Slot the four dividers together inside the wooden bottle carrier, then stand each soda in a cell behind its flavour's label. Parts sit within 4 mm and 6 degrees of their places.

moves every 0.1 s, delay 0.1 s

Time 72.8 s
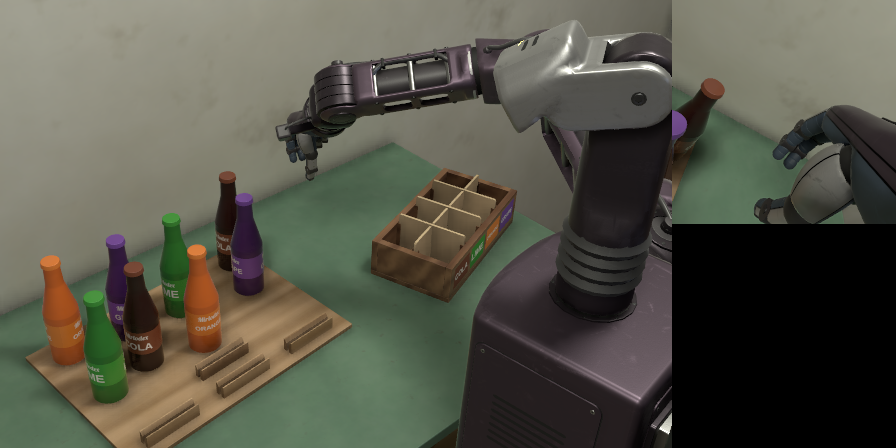C535 R483673531499600509455492589035t513515605i520563605m505563606r492534555l482533550e558617494

R460499477499488499500
R471499483500492499500
R485500490500496500500
hold
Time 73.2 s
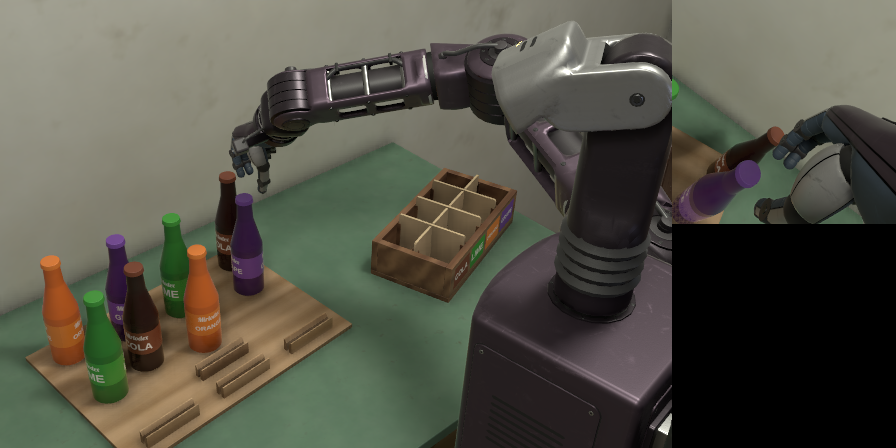C535 R468673523501600508442494581035t513515605i520563605m505563606r492534555l482533550e548618492

hold
hold
hold
R497510503
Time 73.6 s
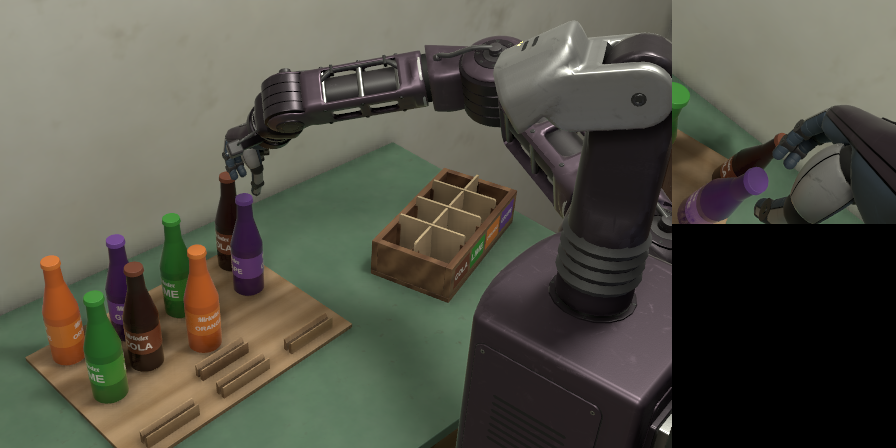C535 R468673523500600508442494581035t513515605i520563605m505563606r492534555l482533550e548618492

R495520506
R496527505
R498525501e494510499
R500515499e498504499
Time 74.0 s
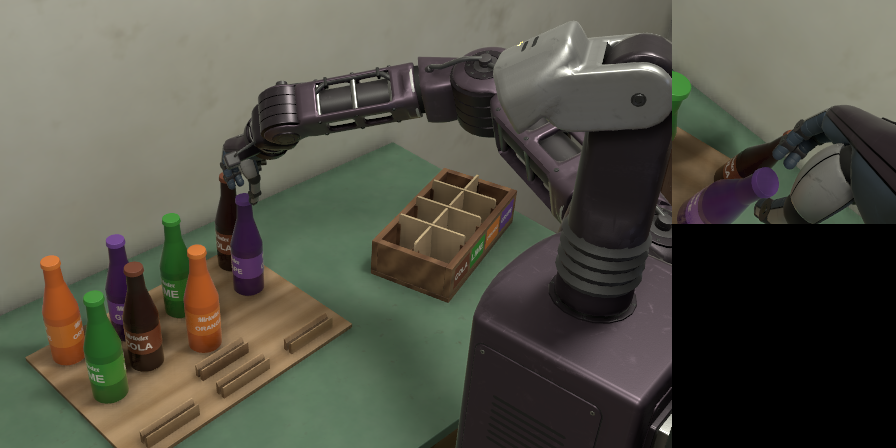C535 R466681525500600507442494581035t513515605i520563605m505563606r492534555l482533550e545623492

Re499502500
hold
hold
R500500499
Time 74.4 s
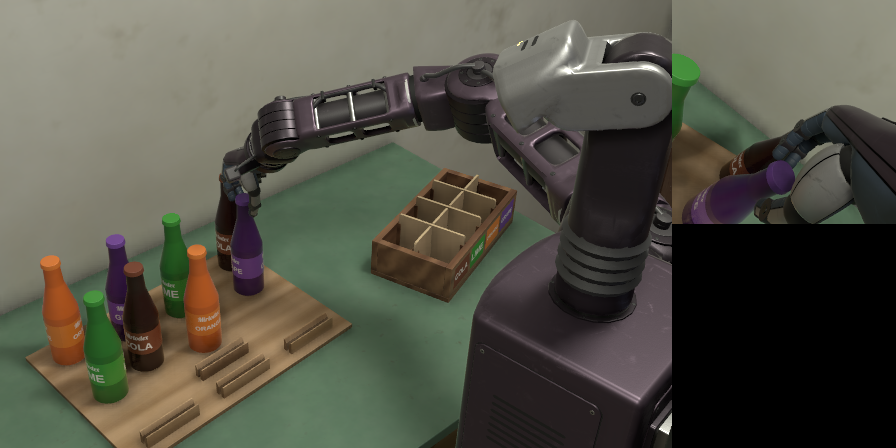C535 R466684525500600508442494581035t513515605i520563605m505563606r492534555l482533550e545624492

Rt500505500i500495500m500494500
hold
Rt500505500i500495500m500494500
Rt500505500i500494500m500494500
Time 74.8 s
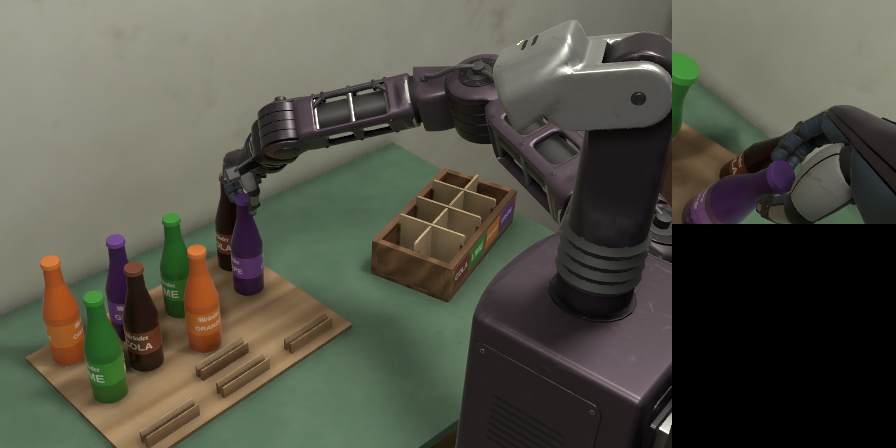C535 R466684525500600508442494581026t513520605i520559606m505558606r492534555l482533550e545624492

Rt500505500i500494500m500494500
Rt500505500i500494500m500494500
Rt500500499i500494500m500500499
Rt501508498i500496499m500496498r500500499
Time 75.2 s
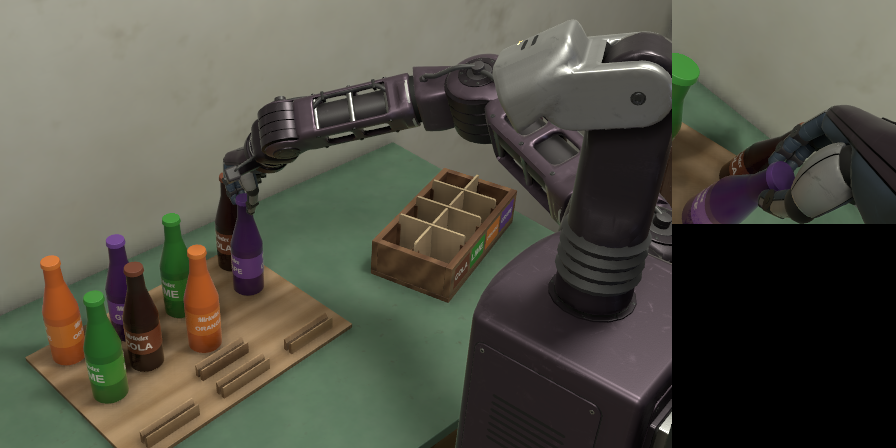C535 R466684525500600508442494581019t513522605i520553606m505554606r492534555l482533550e545624492

Rt502517494i499493497m500492496r500500498l500500498
Rt502521493i498492496m499490496r500500497l501500498
R501490498t501516495i499493497m499492497
R502473499500499500500i499492498m499491497r500500498l501501498
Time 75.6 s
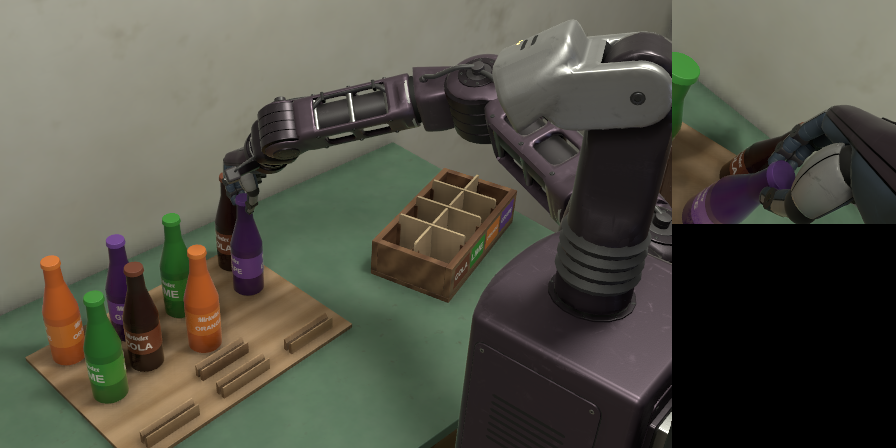C535 R466684525500600508442494581016t513524604i520553605m505553605r492534553l482533548e545623492

R505460501t501516495r500500498
R510457503t501518494i498491497m500490496r500500498l500500498
R518463506t501521493i498490496m500489495r500500498l500500498
R527469510500499500500t502522492i498489496r500500498e527485505
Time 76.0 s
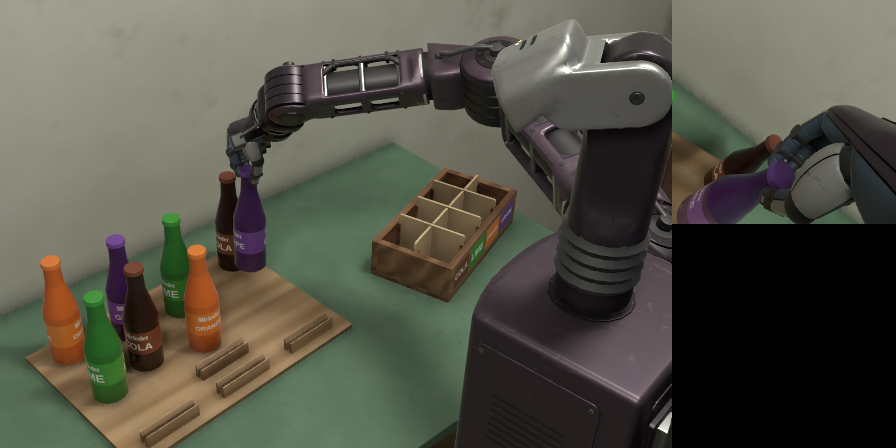C535 R470669527500600508441494581016t513524604i520552605m505553606r492533551l482533546e551617493

R535477514r500500498l500500498e534488506
R542483518500498500500r500501498e540492506
R546488520
R548493520500498500500
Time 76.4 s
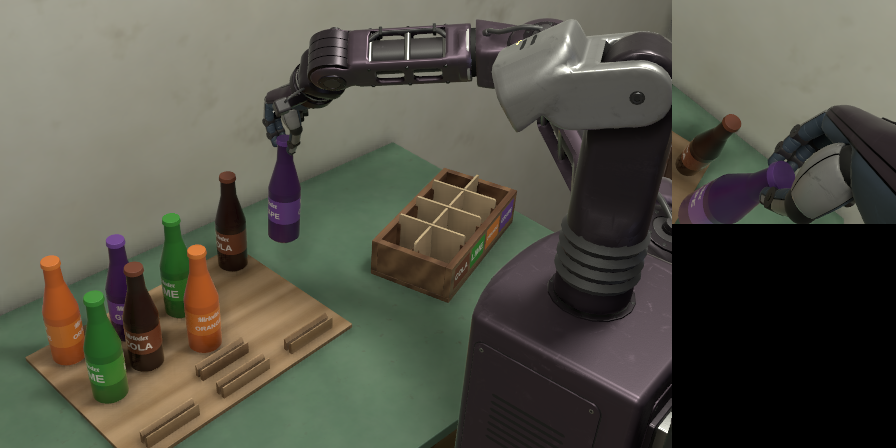C535 R489662536500600508439494579015t513525604i520552605m505553605r492534548l482533544e566613495

R549496521
R550497521501498499500t501521492r500501499l500501499
R550497521501498499500
R550497521500498500500
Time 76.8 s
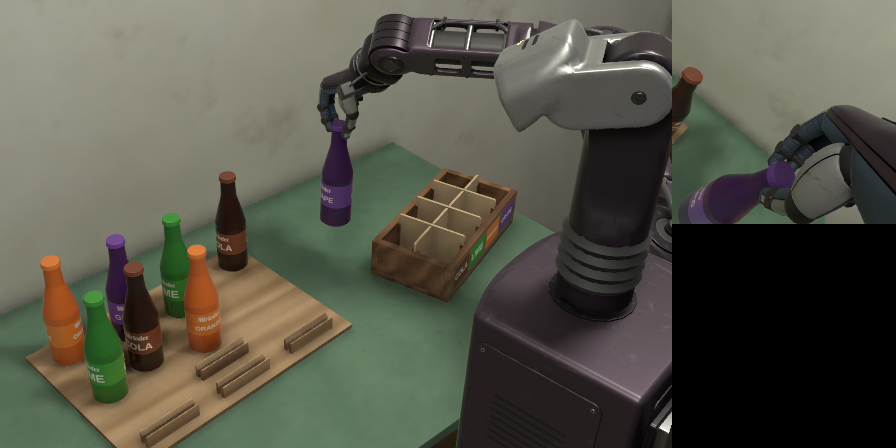C535 R507662544500600508437494578015t513525604i520552605m505553605r492535548l482534543e584617496

R550498522500498500500e534508495
R550498522500498500500e532506493
R550497521
R550497521500499500500
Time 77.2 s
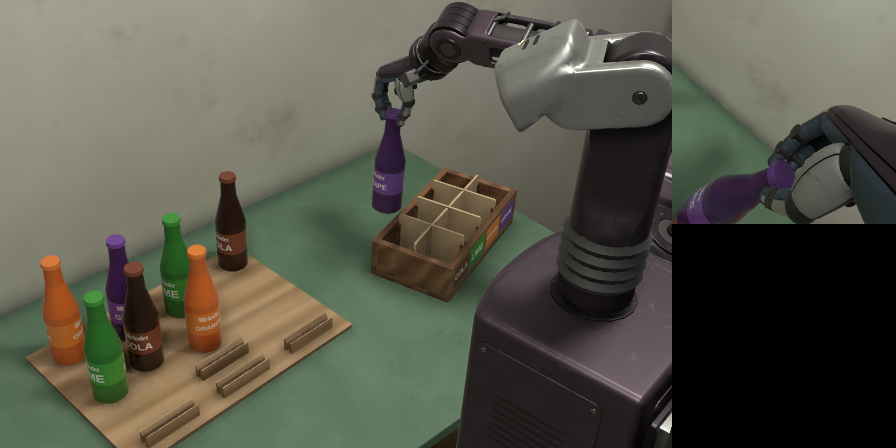C535 R527662554499600508435494576015t513525604i520552605m505553605r492535547l482534543e597620493

R550497522500498500500
R550498522
R550497521501498499500
R550497521
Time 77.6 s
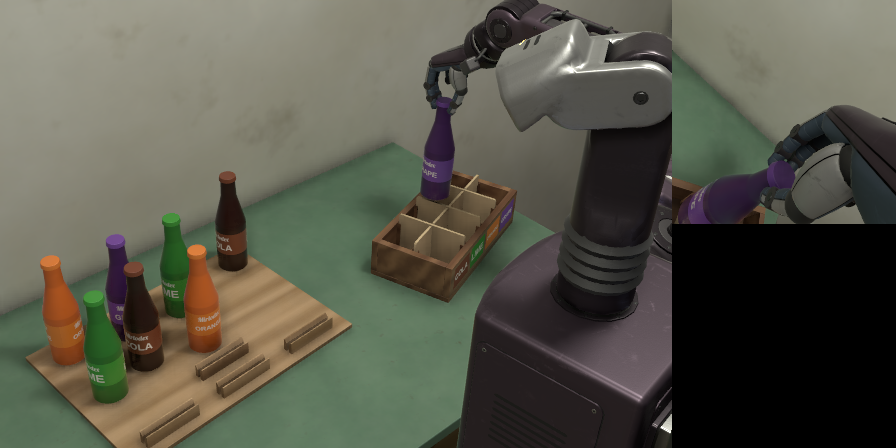C535 R548662564499600508434494574015t513525604i520552605m505553605r492535547l482534543e605624491

R544497518500498500500
R537497515
R527498511
R517498507
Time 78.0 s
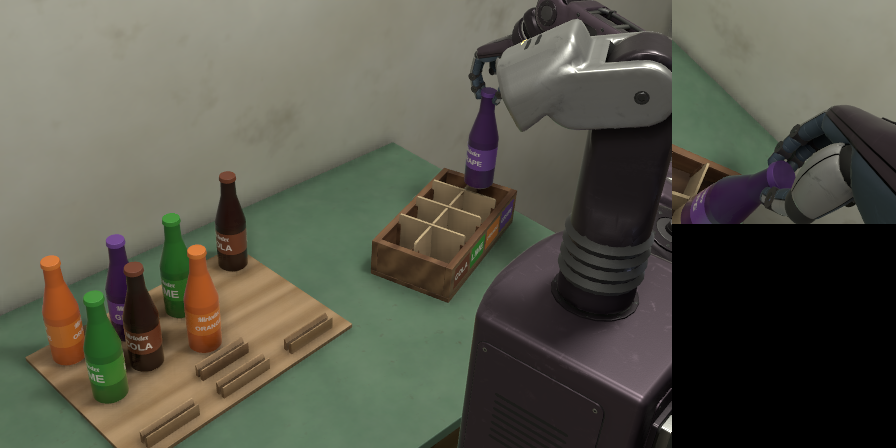C535 R564662571499600507432494573015t513525604i520552605m505553605r492535547l482534543e606625490

R509497502501500499500
hold
R500497498
hold
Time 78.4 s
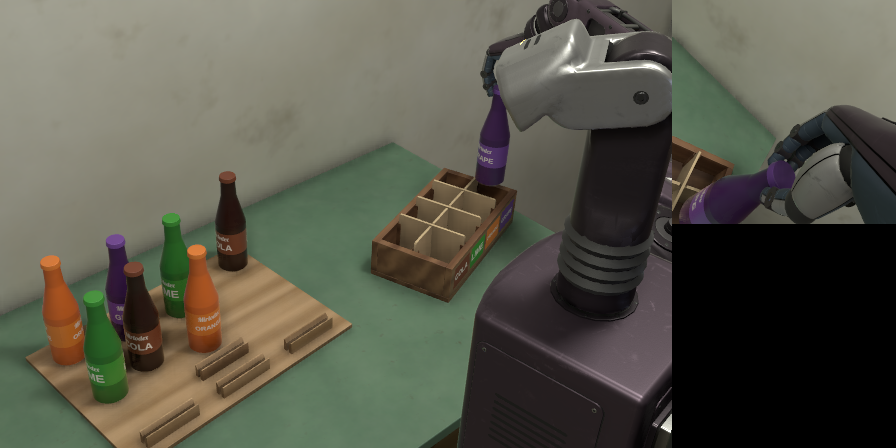C535 R566661572499600508432494573015t513525604i520552605m505553605r492535547l482534543e606625490

hold
hold
hold
hold
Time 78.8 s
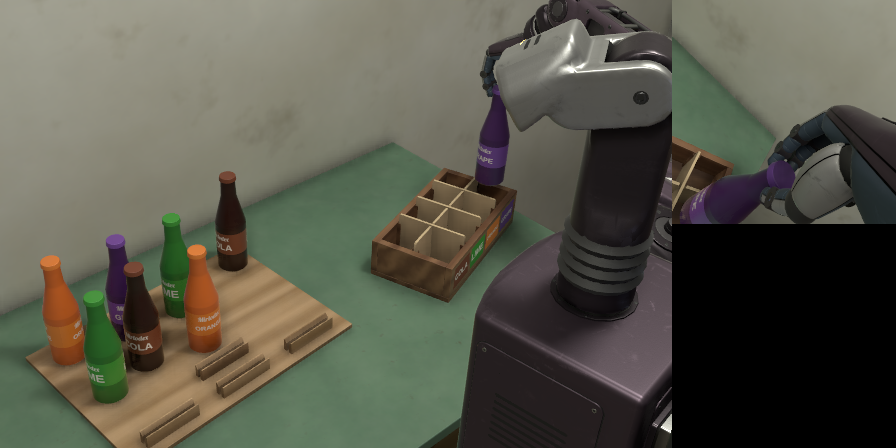C535 R566662572499600508432494573015t513525604i520552605m505553605r492535547l482534543e606625490

R500497497
hold
R500497497
hold
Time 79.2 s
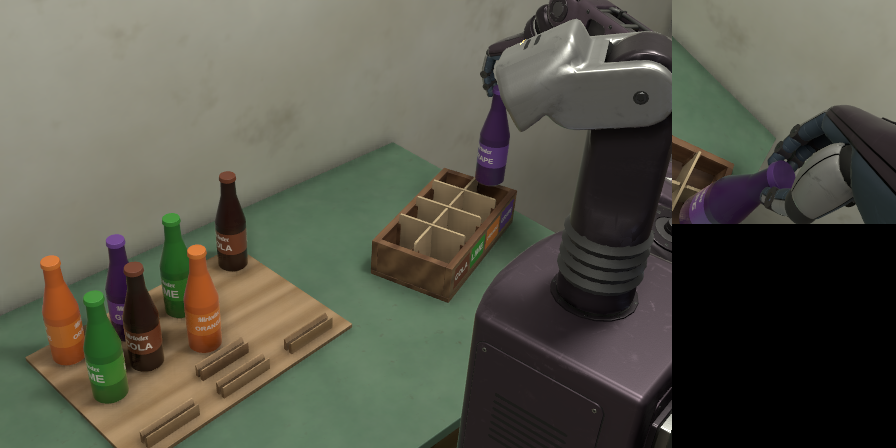C535 R566661572499600508432494573015t513525604i520552605m505553605r492535547l482534543e606625490

hold
R499506497
R499516497
R499526497
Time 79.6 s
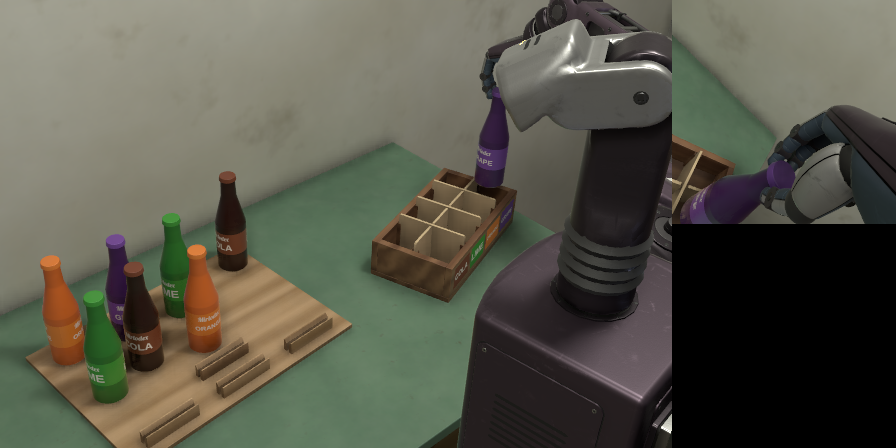C535 R566665572500600508432494573015t513525604i520552605m505553605r492535547l482534543e607626490

R500531498e500507500
R500533498e498505501
R499532497
R499525497
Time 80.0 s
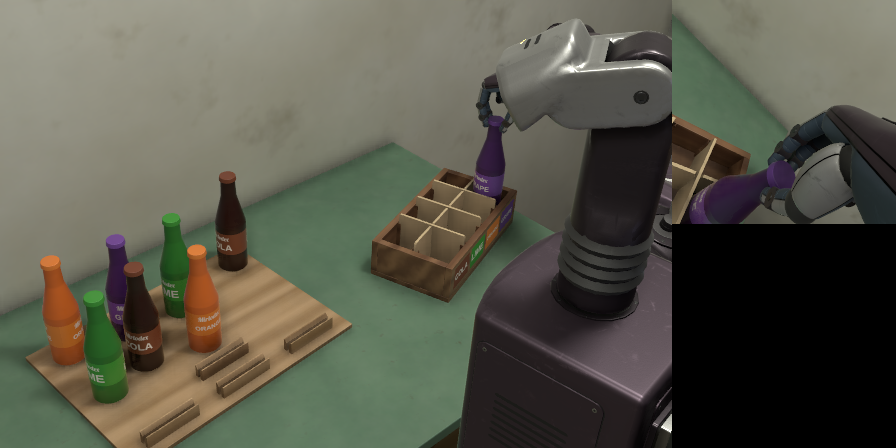C535 R566679572500600508432494573015t513525604i520552605m505553605r492535547l482534543e607629490

R500515497
R500505498
hold
hold
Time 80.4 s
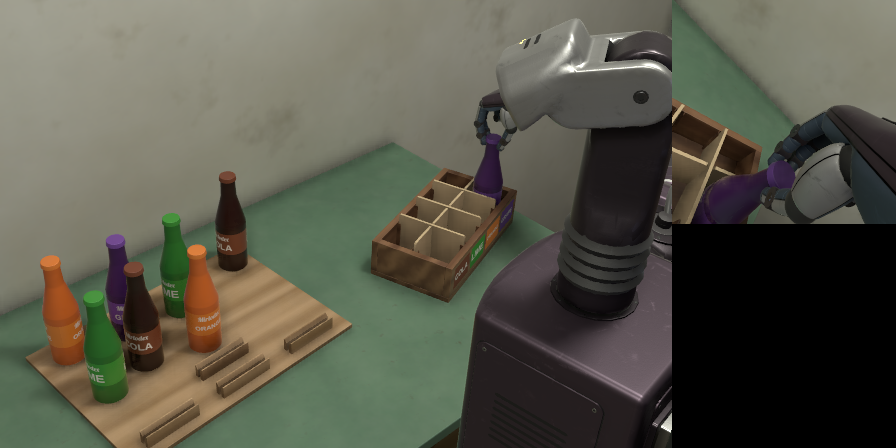C535 R566684572499600508432494573015t512525604i520552605m505553605r492535547l482534543e606630490

R500499498t502516495i498491497m500491496r500501499l500501500
Rt500505499i499497499m500497499r500501500l500501500
Rt500499500i500501500m500501500r500499500l500499500
Rt500497500i500503500m500503500r500499500l500499500
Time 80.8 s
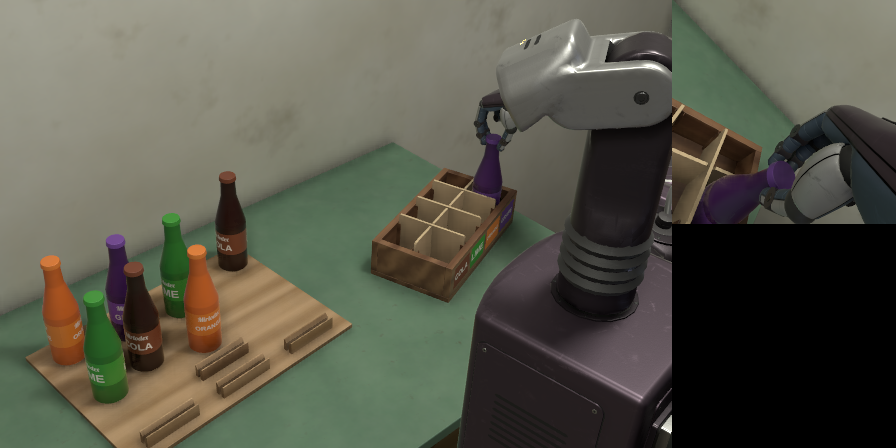C535 R566684571499600508432493573018t513523604i520553605m505553606r492536547l482535543e606630490

Rt500496500i500505500m500505500
Rt500491500i500510500m500511500r500500503l500500502
Rt500493500i500510500m500509500r500499503l501499503
Rt500496500m500505500r500499506l501499505
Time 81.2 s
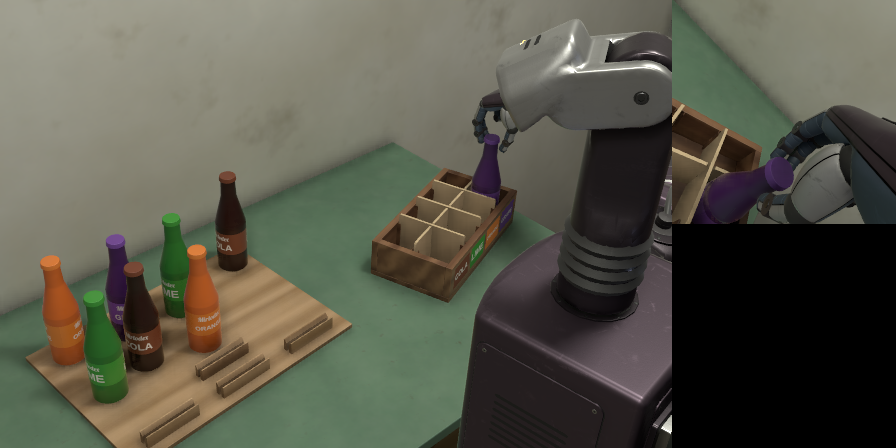C535 R566684571499600508432494573034t513516604i520563605m505563606r492534549l482534545e606630490

Ri500501500
Rl500500503
R499497498r500500502
R499487498l500500502
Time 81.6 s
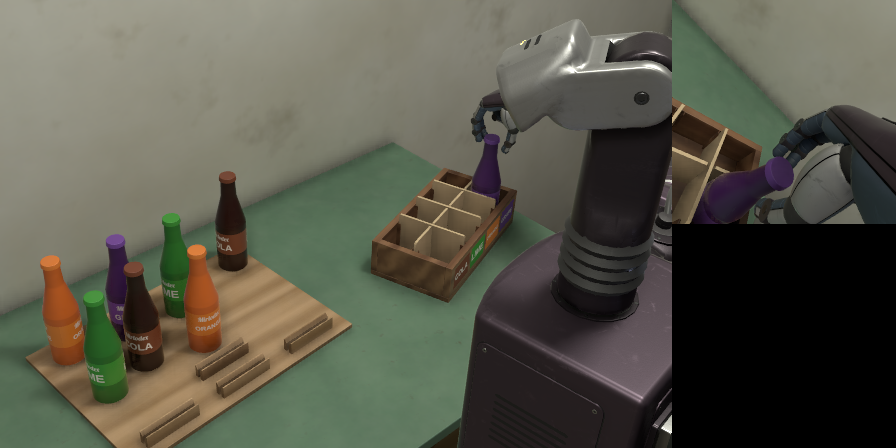C535 R566683571499600508432494573036t513515604i520564605m505564606r492534554l482533549e606630490

R497477496r500500502
R485473488500499500500
R471476477
R459484469500499500500
